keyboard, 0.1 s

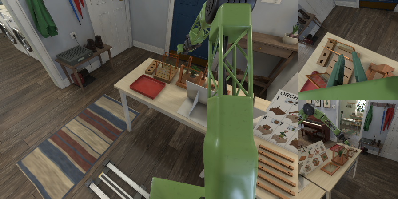R 253 564 1069, -16 72 68, 99 8 14, 22. Base. Camera 1556, 0 73 69, 100 0 0

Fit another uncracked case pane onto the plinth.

> a3 w4 q4
